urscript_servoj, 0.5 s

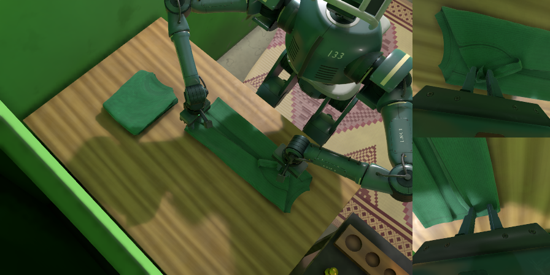R joints 91 45 -114 105 -96 67 -29, 434 -207 25, 0 0 -100, 100 -1 0, 28. L joints 92 43 -113 122 80 -71 80, 356 153 49, 0 0 -100, -1 -100 0, 23. Torso joints 362. Base. Camera 888 238 1304, -31 -27 -91, -69 72 3
servoj([1.5799, 0.7914, -1.9903, 1.8280, -1.6773, 1.1720, -0.5079]) # right
rq_move(191) # right
servoj([1.6057, 0.7545, -1.9694, 2.1261, 1.3911, -1.2403, 1.3890]) # left
rq_move(201) # left
set_torso([0.362])
set_base([0.000, 0.000, 0.0000])

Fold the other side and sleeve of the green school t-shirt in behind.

servoj([1.5773, 0.7906, -1.9914, 1.8263, -1.6793, 1.1693, -0.5077]) # right
servoj([1.5594, 0.7313, -2.0059, 2.0877, 1.3359, -1.1937, 1.3956]) # left
set_torso([0.364])
